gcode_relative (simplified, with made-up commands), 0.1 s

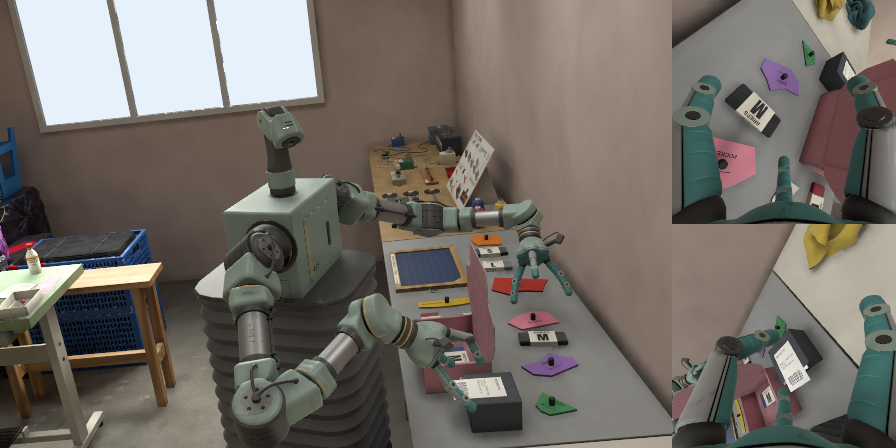R 493 -201 211, 74 35 -58, -52 -24 -82, 117, tips 0 -15 146, 80 46 142, -80 47 142. L 576 327 138, 21 -78 -60, -5 -62 78, 142, tips 0 82 147, 71 -41 147, -71 -41 147. Base. Camera 714 -1361 934, -36 87 -32, 93 35 -11

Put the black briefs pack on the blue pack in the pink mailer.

T1 G91 G1 X0.0 Y0.0 Z0.0 A0.0 B0.0 C0.0 S116.3
T2 G91 G1 X0.6 Y-0.4 Z0.4 A0.0 B0.9 C0.6 S142.1
